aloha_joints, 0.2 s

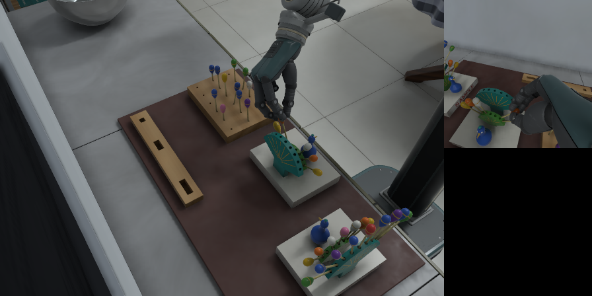R joints 100 65 -111 124 49 -36 94, 521 -99 1003, 8 54 -84, 100 -5 7, 1, tips 15 39 124, 24 53 125, 6 58 125, -10 43 56, -22 42 51. Torso joints 700. Base. Camera 905 301 1585, -32 -52 -79, -85 53 0
[1.748, 1.134, -1.942, 2.168, 0.851, -0.630, 1.646, 0.01, 0.015, 0.039, 0.124, 0.024, 0.053, 0.125, 0.006, 0.058, 0.125, -0.010, 0.043, 0.056, -0.022, 0.042, 0.051, 0.700, 0.000, 0.000, 0.000]

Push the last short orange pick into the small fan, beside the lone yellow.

[1.738, 1.128, -1.939, 2.165, 0.838, -0.629, 1.657, 0.00, 0.016, 0.055, 0.118, 0.022, 0.047, 0.122, 0.006, 0.048, 0.121, -0.010, 0.043, 0.055, -0.021, 0.041, 0.051, 0.700, 0.000, 0.000, 0.000]
